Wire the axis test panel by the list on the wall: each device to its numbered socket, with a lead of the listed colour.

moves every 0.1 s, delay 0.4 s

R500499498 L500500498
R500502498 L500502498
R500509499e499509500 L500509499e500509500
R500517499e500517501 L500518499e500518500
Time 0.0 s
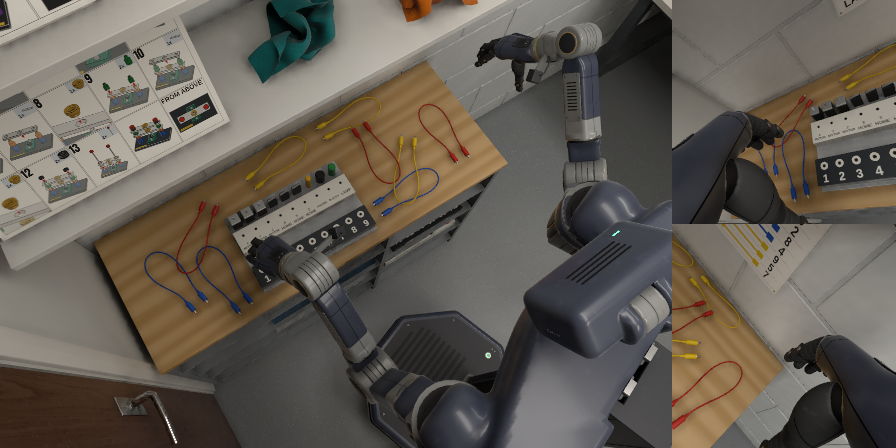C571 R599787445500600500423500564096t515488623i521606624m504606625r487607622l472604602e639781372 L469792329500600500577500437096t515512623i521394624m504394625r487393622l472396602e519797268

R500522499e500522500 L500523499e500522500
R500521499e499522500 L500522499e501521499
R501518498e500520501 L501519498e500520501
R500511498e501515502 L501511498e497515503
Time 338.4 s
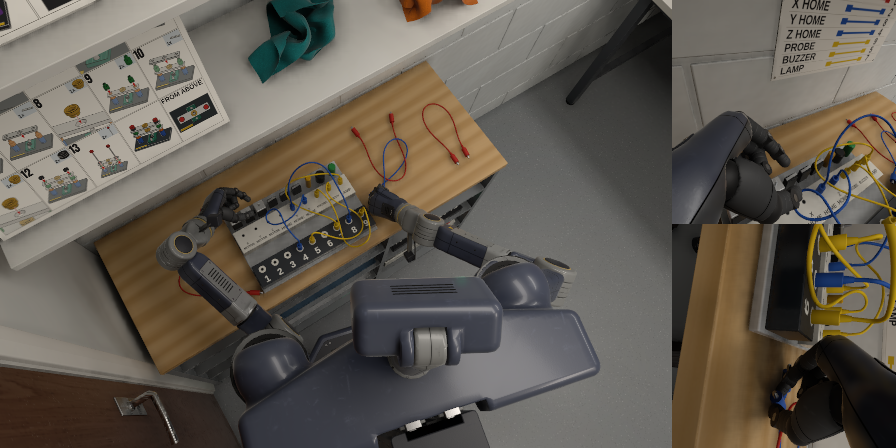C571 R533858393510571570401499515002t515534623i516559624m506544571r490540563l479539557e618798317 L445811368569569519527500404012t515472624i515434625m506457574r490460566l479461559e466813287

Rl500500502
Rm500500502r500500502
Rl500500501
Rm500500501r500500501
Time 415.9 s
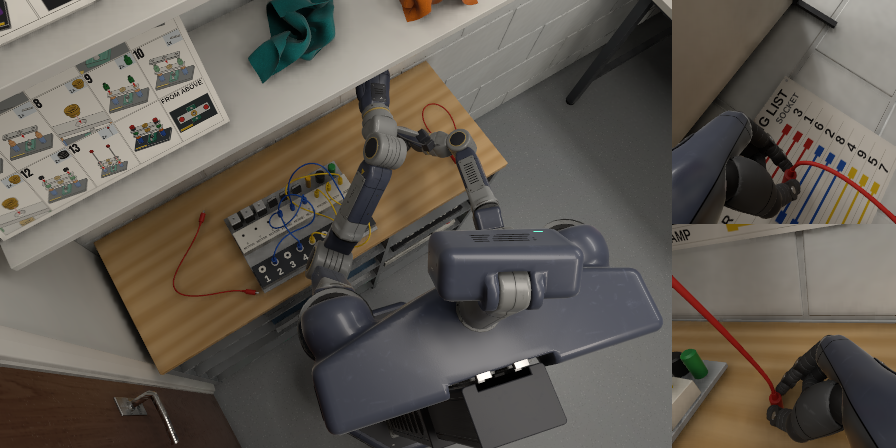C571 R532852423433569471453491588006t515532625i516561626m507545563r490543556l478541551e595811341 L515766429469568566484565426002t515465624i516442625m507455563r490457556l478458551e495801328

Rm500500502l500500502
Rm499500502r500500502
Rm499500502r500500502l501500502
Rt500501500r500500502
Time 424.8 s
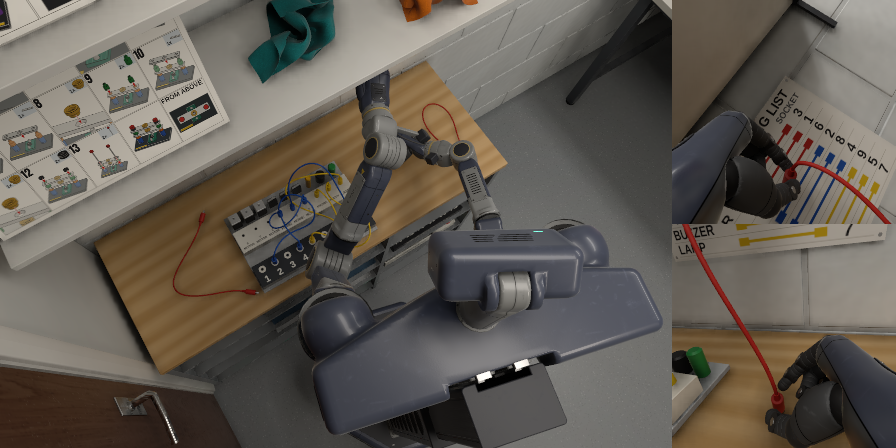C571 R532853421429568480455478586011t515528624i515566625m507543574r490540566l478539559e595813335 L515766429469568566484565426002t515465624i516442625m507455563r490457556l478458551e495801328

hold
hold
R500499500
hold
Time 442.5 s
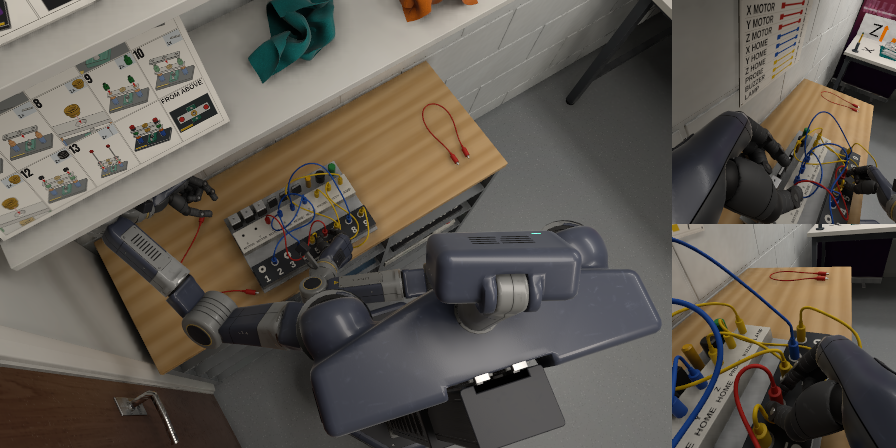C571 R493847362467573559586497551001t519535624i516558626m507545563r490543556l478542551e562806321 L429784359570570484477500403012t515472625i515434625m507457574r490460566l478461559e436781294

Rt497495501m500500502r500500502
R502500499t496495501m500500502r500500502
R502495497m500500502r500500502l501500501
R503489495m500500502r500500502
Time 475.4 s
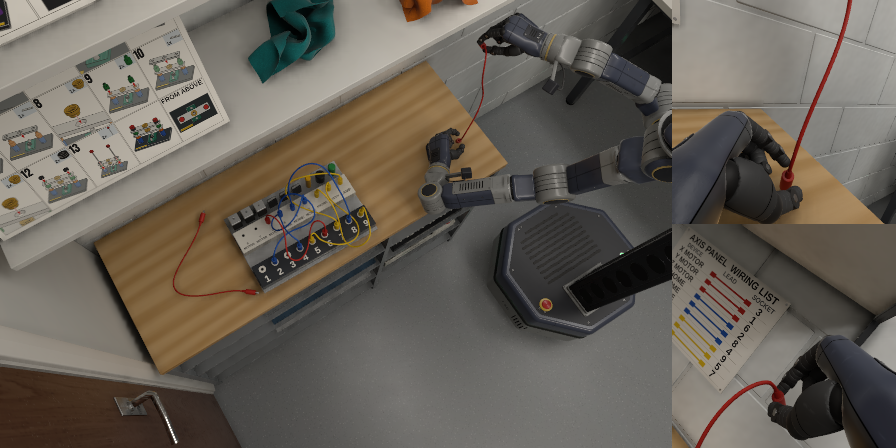C571 R587770454445576533434436539001t516536624i516559625m507545563r490543556l478542551e699791424 L588853434565555552539534415012t515473624i515434626m507456573r490460566l478461559e634809381

L499500499
L499500499
hold
hold
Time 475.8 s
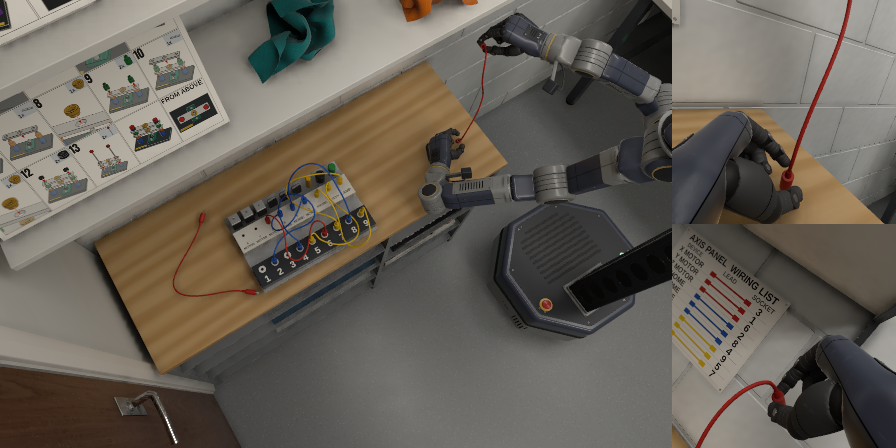C571 R587770454445576533434436539001t516536624i516559625m507545563r490543556l478542551e699791424 L588853434565555552539534415012t515473624i515434626m506456574r490460566l479461560e634809381

Lt500499500i500503500
Lt501495500i501507500
hold
Lt500495500i501507500
Lt500495500i501507500
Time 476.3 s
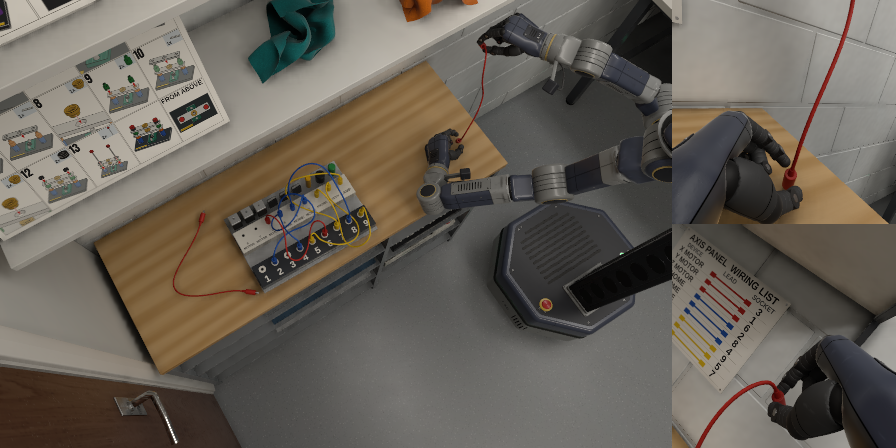C571 R587770454445576533434436539001t516536624i516559625m507545563r490543556l478542551e699791424 L587853434565555552539534415012t515473624i515434626m506456574r490460566l479461560e633809381

Rt501516494i503484494 Lt500499500i500503500
Lt501493498i501508497m500500499r500500499l500500499
L501499500t501487495i502514494m501500497r500500497l500500497
Lt502482493i503517492
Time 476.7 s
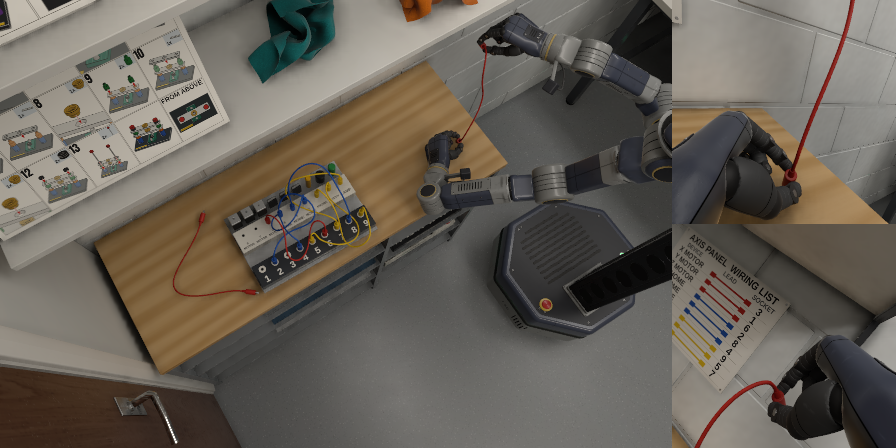C571 R587770454445576533434436539001t516536624i516559625m507545563r490543556l478542551e699791424 L587853434565555552539534415004t515468625i516441626m506456574r490460566l479461560e633809381

Li503516493m500500497r500500497
Lt502482494i503517493m500500497r500500497l501500498
Lm500500497l501499498
Lm500500497r500500497l500500498
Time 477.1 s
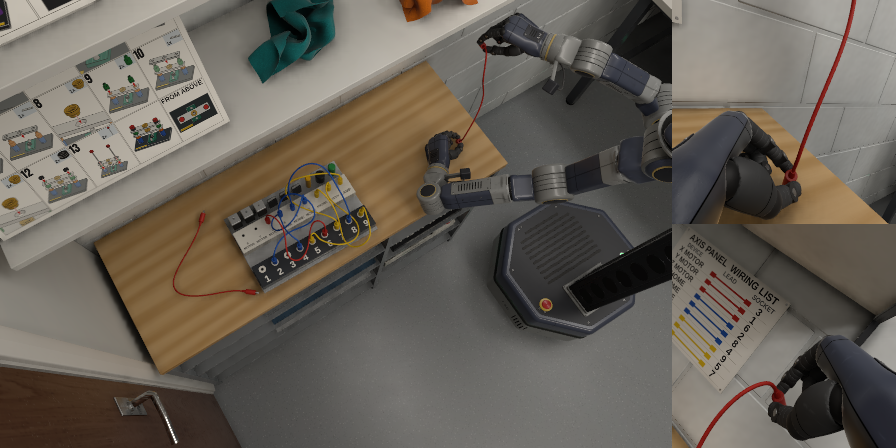C571 R587770454445576533434436539001t515536624i516559625m507545563r490543556l478542551e699791424 L587853434565555552539534415002t515467624i516444626m506456573r490460564l479460558e633809381

Lm500500497r500500497l500500498
R511502503499500500500 L501493500
R529506509496500500500 L501483500499499500500t501482494m500500497r500499497l500499498
R544510514492501499500 L503470500498498501500
R551511516489502498500e522520499 L505459500497497502500
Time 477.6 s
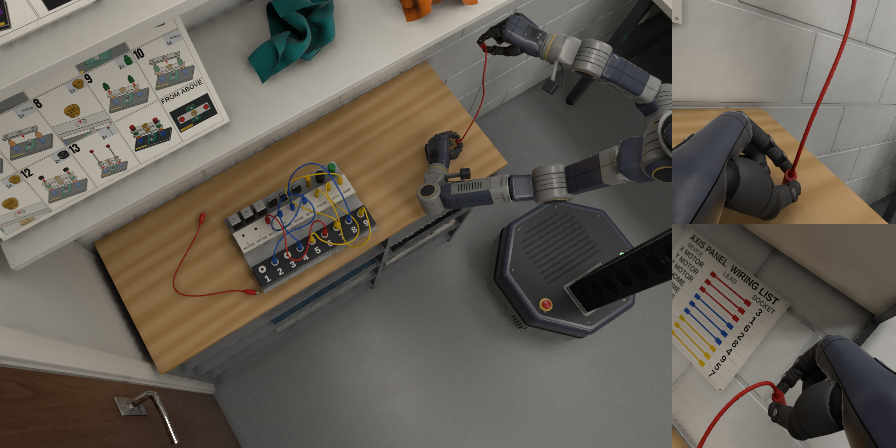C571 R587770454445576533434436539001t515536624i516559625m507545563r490543556l478542551e699791424 L587853434565555552539534415002t515467624i516444625m506456569r490460561l479460555e633809381

R552512517486503497500 L515459504495495502500m500499498r499499499l500499498
R552513517483504497500 L530467510493493502500
R552513517482504498500 L542474515492492502500
R551513517481503499500 L548477517492492502500m500500499r500498499
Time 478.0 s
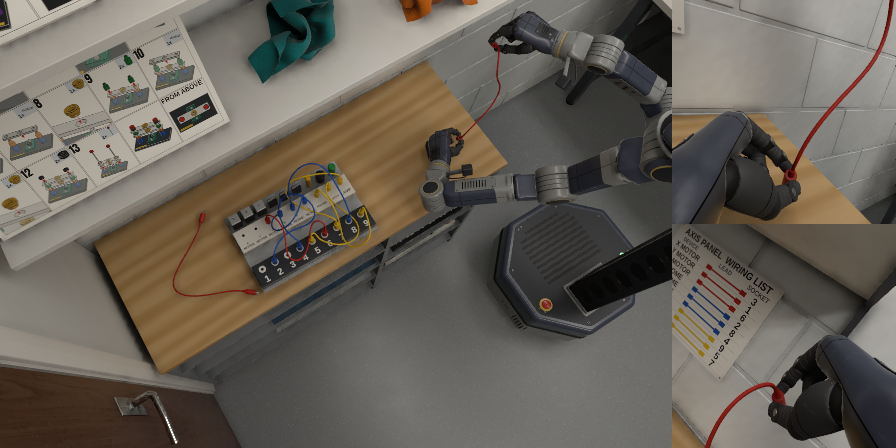C571 R597773457445579529434438543001t515536624i516559625m507545563r490543556l478542551e705798425 L587847434564557552540533415002t515466624i516443625m507456565r490459557l479459553e637810382

R550513517481503499500 L549479517492491502500
R549513516481504500500 L549480517491491502500
R549513516481504501500 L549480517491491501500
R549513516480503501500 L548481517491491501500
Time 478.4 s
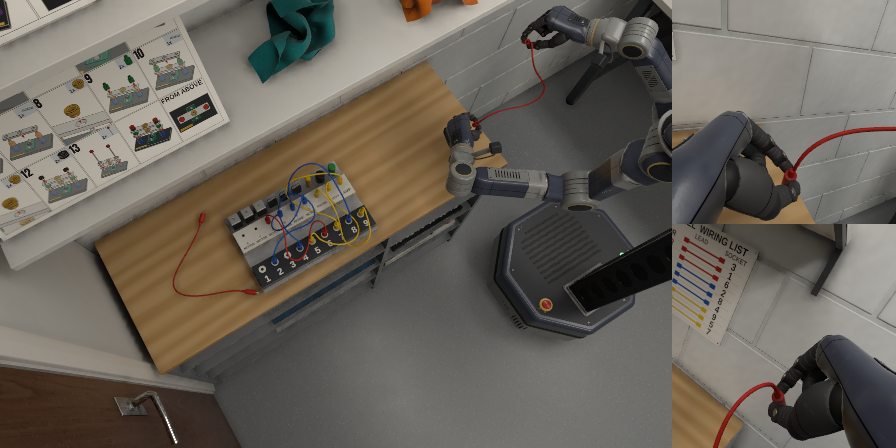C571 R620779464449585512435452559001t515536624i516559625m507545563r490543556l478542551e714805425 L598832438557564552548526416002t515466624i516443625m507455564r490458557l478458551e655816378

R550514517481503502500 L548482518491491500500
R552514518482503503500 L549483518492492500500
R553514517483503504500 L549483518492492500500
R553515516484503504500 L548483517493493499500
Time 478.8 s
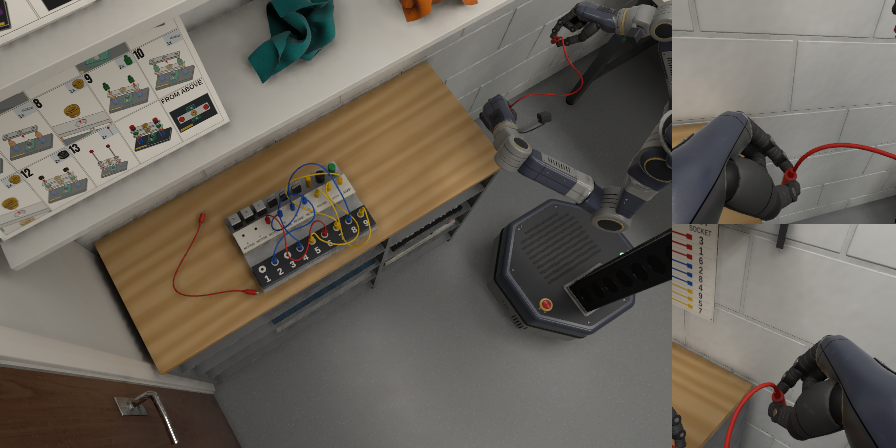C571 R641785470448585491439470573001t515536624i516559625m507545563r490543556l478542551e724810427 L619824446548573549558515420002t515466624i516443625m507455563r490457556l478458551e673816366

R550515515487503503500 L545484516494494499500
R546513514491502502500 L541485515496495499500
R534509510495500501500e506501499 L530489511498497500500
R516504504 L514495504
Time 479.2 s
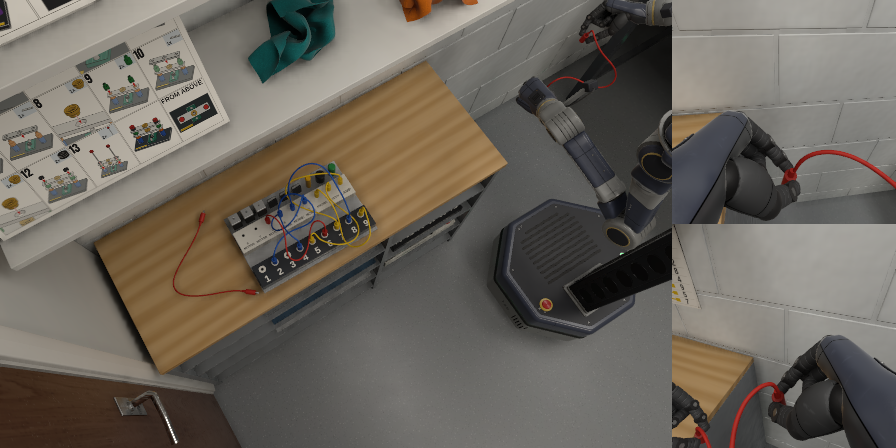C571 R663791477443577471443489582001t515536624i516559625m507545563r490543556l478542551e734814428 L640817453542579544568506426002t515466624i516443625m507455563r490457556l478458551e677814356

R502500500499500500500
hold
hold
hold
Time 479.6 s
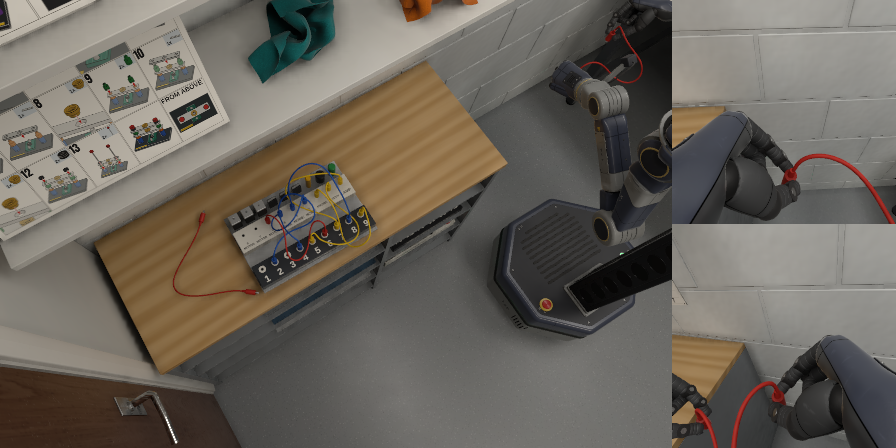C571 R682796483439569462446499584001t515536624i516559625m507545563r490543556l478542551e742816427 L657811460539582542573501431002t515466624i516443625m507455563r490457556l478458551e671816358

Rt503516495
R500500499 L500501499
hold
R500500498
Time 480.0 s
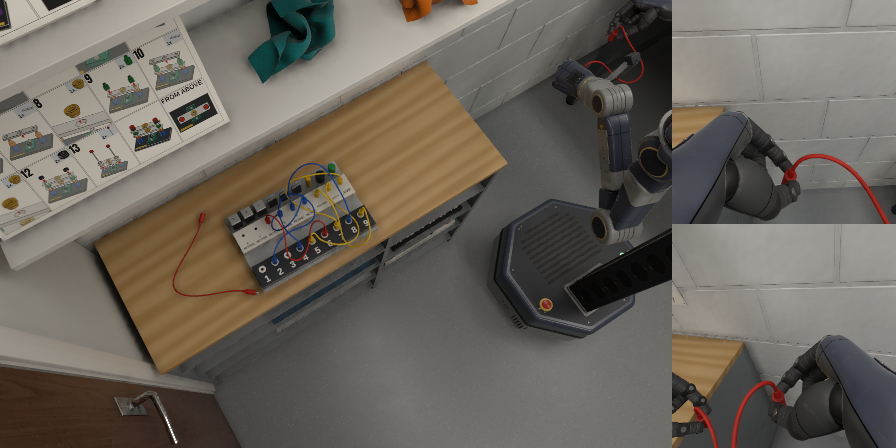C571 R682796483439569461446500584001t515536624i516559625m507545563r490543556l478542551e741815427 L657811460539582542573501431002t515466624i516443625m507455563r490457556l478458551e671816358

hold
hold
hold
hold
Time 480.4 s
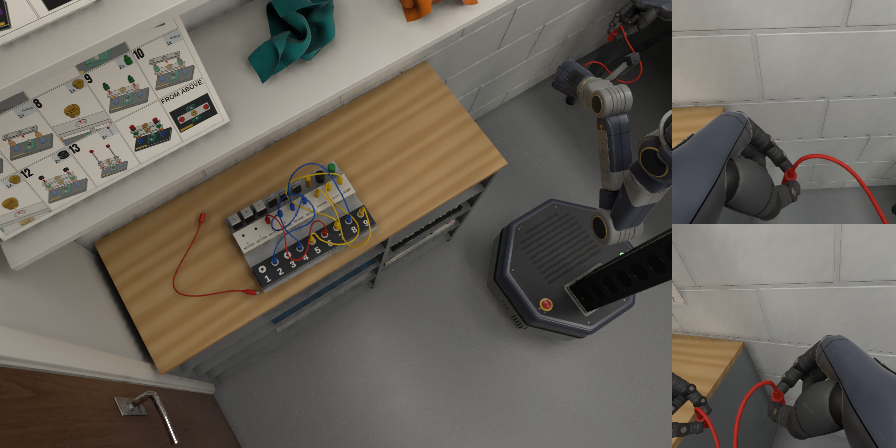C571 R682796483439569461446500584001t516536625i516559625m507545563r490543556l478542551e741815427 L657811460539582542573501431002t515466624i516443625m507455563r490457556l478458551e671816358

Lt503483494 B500505502
B501513505
B501522508
B501531510
B501540513
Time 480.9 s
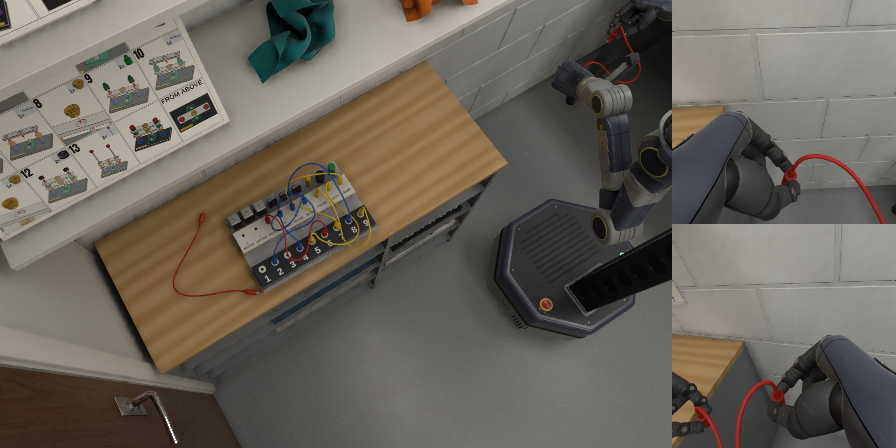C571 R682796483439569461446500584001t516536625i516559625m507545563r490543556l478542551e741816427 L657811460539582542573501431002t515466624i516443625m507455563r490457556l478458551e671816358

B502547516
B502553519
B502559521
L500500499 B502563522
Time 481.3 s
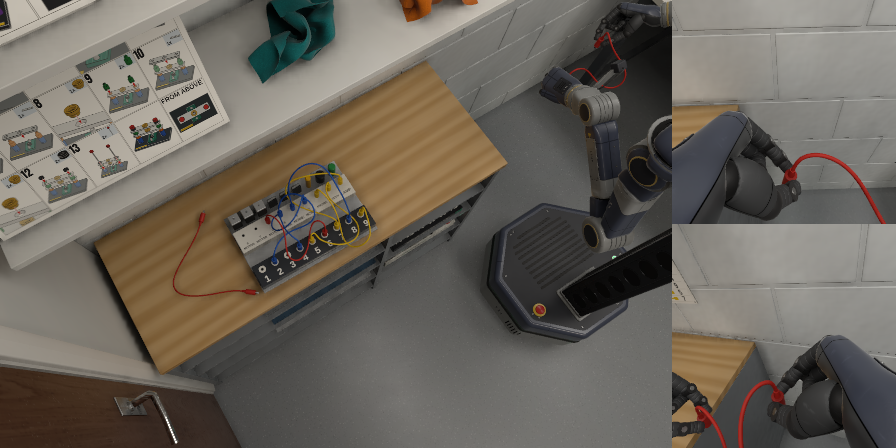C571 R670797477440569460444500583001t516536625i516559625m507545563r490543556l478542551e733816423 L646811453538582543574501433002t516466624i516443625m507455563r490457556l478458551e664815352

B502566523
B502568524
B502569524
B502569524
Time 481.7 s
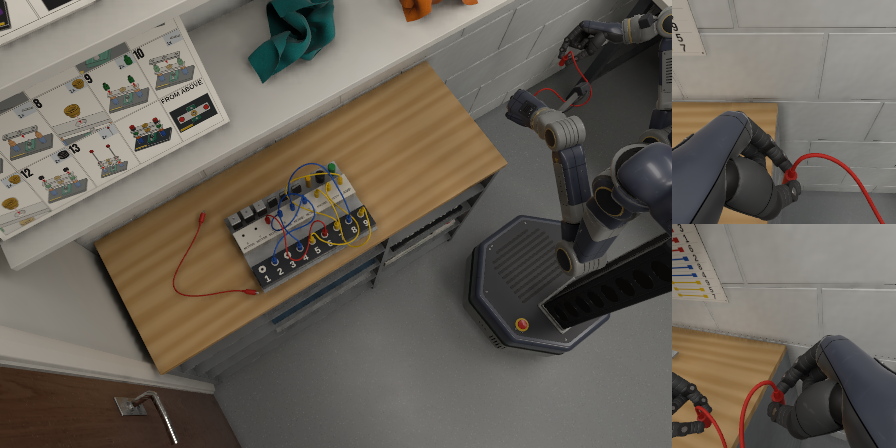C571 R643796462442569456439500579001t516536625i516559625m507545563r490543556l478542551e711816412 L621811437535582545578501438002t516466624i516443625m507455563r490457556l478458551e645816338

B502567523
B502563522
B502559521
B502554519
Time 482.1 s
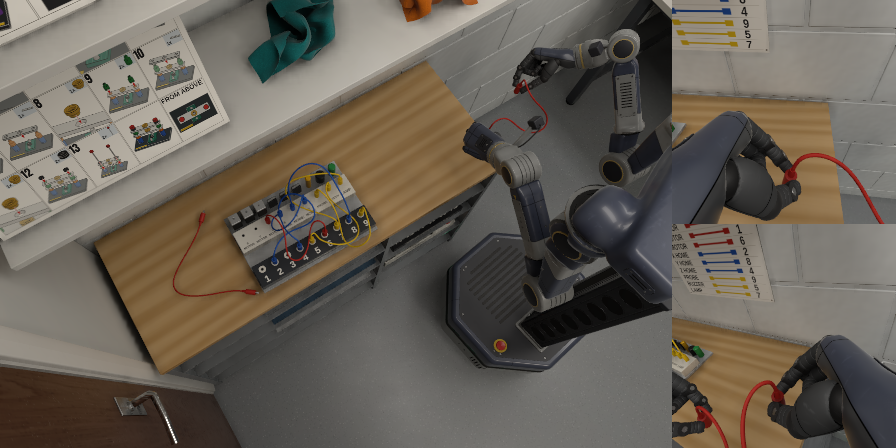C571 R612796441446569452434500575001t516536625i516559625m507545563r490543556l478542551e683816397 L591811414532582548582500443002t516466624i516443625m507455563r490457556l478458551e623815318

B502547516
B501540514
B501532511
B501523508
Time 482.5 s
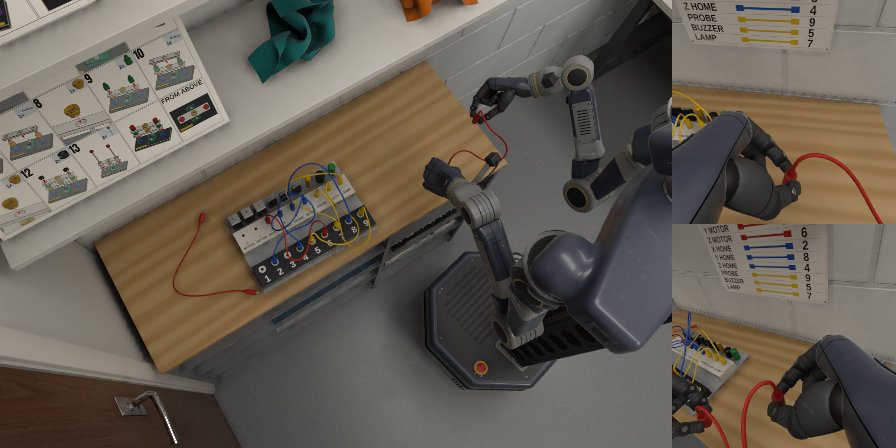C571 R584796420449569449429500570001t516536625i516559625m507545563r490543556l478542551e658816380 L565811392529582550586500449002t516466624i516443625m507455563r490457556l478458551e603815297

B501514505
R502500502 B500506503
B501505502
B504512504
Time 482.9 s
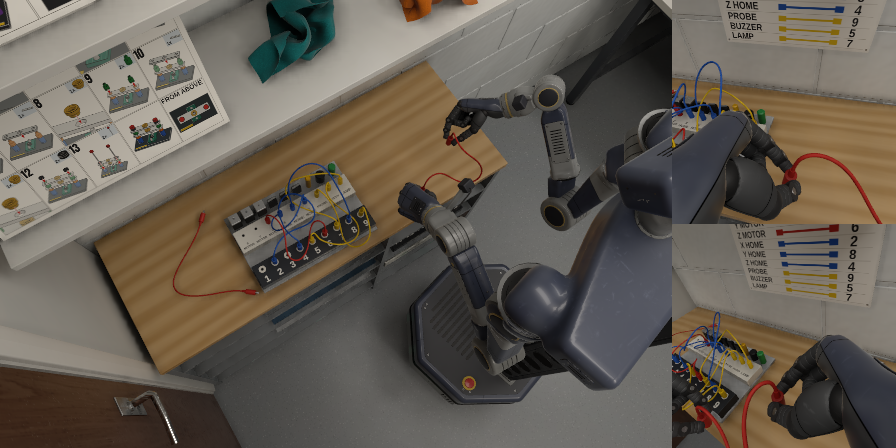C571 R568796406451569447426500567001t516536625i516559625m507545563r490543556l478542551e642816369 L551811377527582551588500452002t516466624i516443625m507455563r490457556l478458551e591815283

B507522507
B510530511
B512538514
B514545516
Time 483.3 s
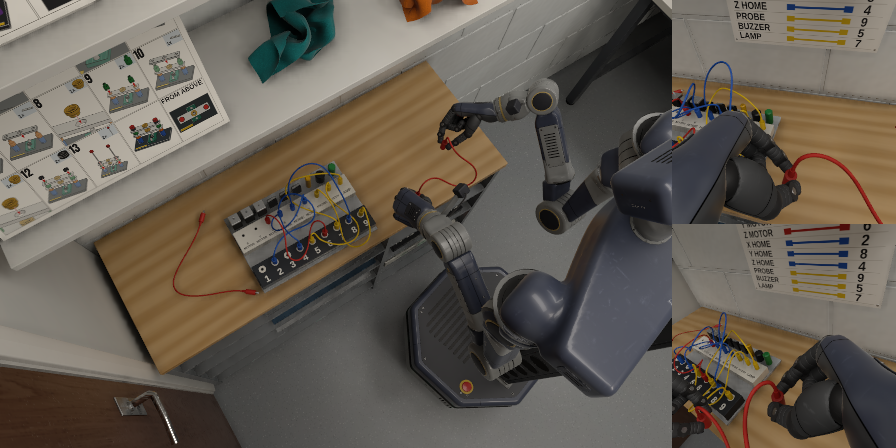C571 R566796404451569446426500567001t516536625i516559625m507545563r490543556l478542551e638815366 L548811375526582551588501453002t516466624i516443625m507455563r490457556l478458551e589816280

B515551518
B517556520
Lt501483494 B518561521
B519564522
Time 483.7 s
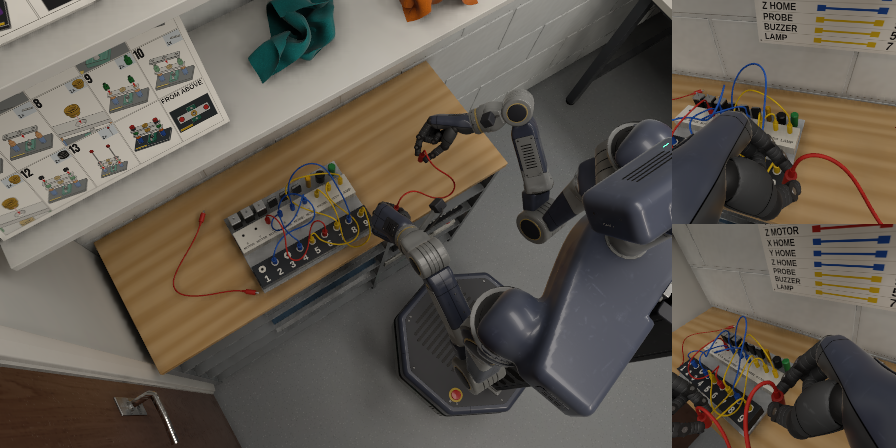C571 R549797394454569445423500564001t516536625i516559625m507545563r490543556l478542551e625815360 L532811364524582552590501457002t516466624i516443625m507455563r490457556l478458551e579815273

B520565524
B520566524
B520566524
B519565523
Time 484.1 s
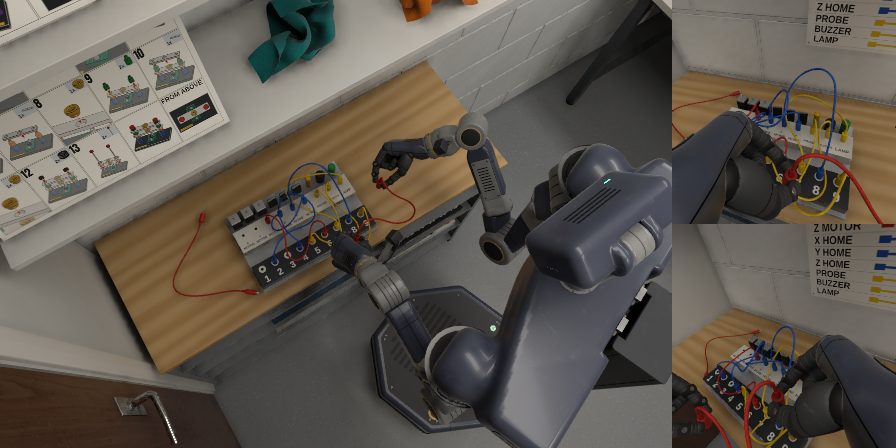C571 R522796376457569442419500559001t516536625i516559625m507545563r490543556l478542551e601815347 L507811345521582553593501462002t515466624i516443625m507455563r490457556l478458551e559816257

B518562522
B517558520
B516553519
B515547517
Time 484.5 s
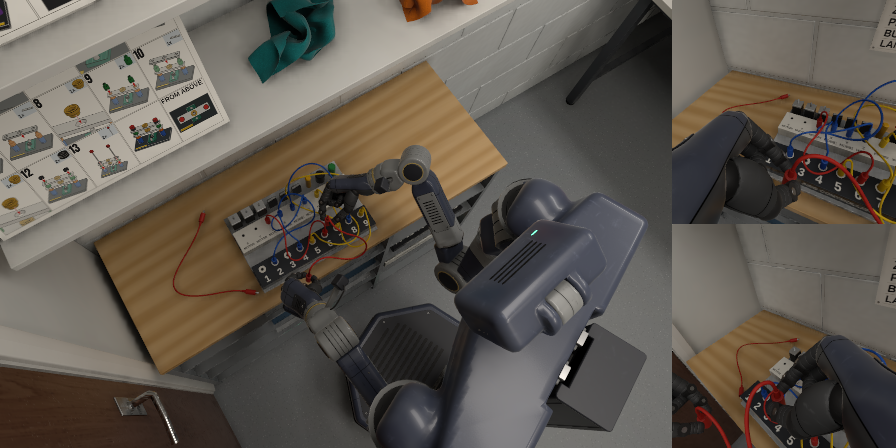C571 R491796352461569439415500553001t516536625i516559625m507545563r490543556l478542551e573815329 L479811321517582555595500469002t515466624i516443625m507455563r490457556l478458551e538816236

B513540515
B510533512
B507525509
B505517506
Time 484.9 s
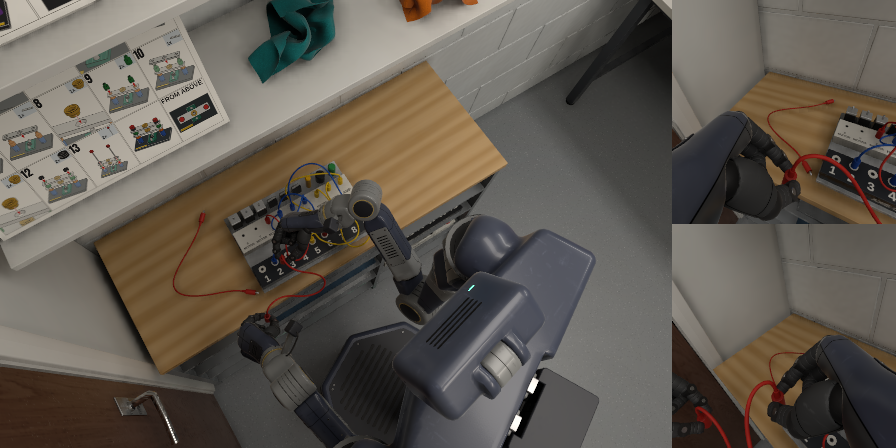C571 R467796330465569437412500548001t516536625i516559625m507545563r490543556l478542551e549816312 L457811298514582556597500475002t515466624i516443625m507455563r490457556l478458551e520815217

B503508503
hold
hold
hold
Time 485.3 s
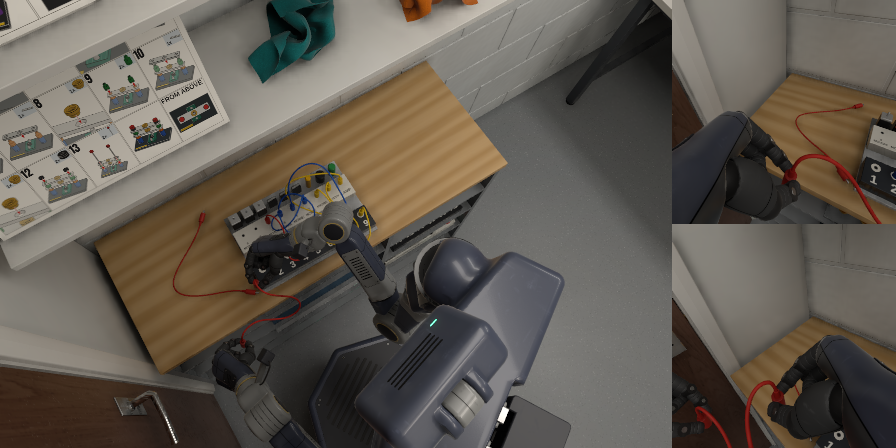C571 R455796318467569436411500545001t516536625i516559625m507545563r490543556l478542551e536816301 L445811285512582556598500478002t515466624i516443625m507455563r490457556l478458551e510815205

hold
hold
hold
Rt501516494
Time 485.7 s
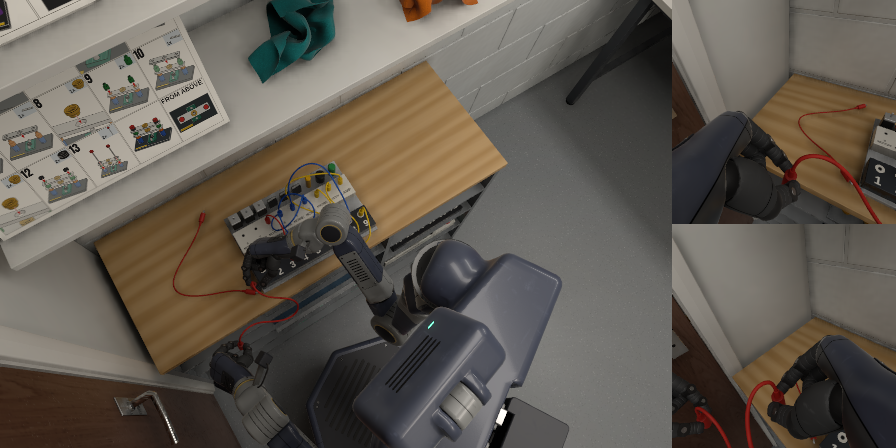C571 R454796318467569435411500545001t516536625i516559625m507545563r490543556l478542551e534816300 L445811285512582556598501478002t515466624i516443625m507455563r490457556l478458551e509816204

hold
R502499501 L501500502
R505499509500501500500 L501502516
R508500519 L501505534501501500500
